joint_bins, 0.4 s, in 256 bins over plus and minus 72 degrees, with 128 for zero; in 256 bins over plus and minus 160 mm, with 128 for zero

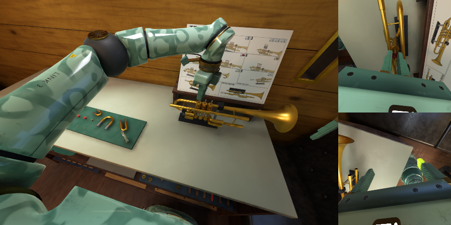R joints 90 79 -66 125 -130 134 -122, 361 -360 240, -1 0 -100, -87 -50 1, 110. L joints 105 3 -94 64 -117 110 -85, 542 -10 208, 1 0 -100, 94 -35 0, 13. Torso joints 328. Base. Head 15 48. Camera 146 20 522, 65 17 -74, 26 -97 0

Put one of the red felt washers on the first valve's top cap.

128 128 128 128 128 128 128 255 128 128 128 128 128 128 128 22 128 128 128 128 128 128
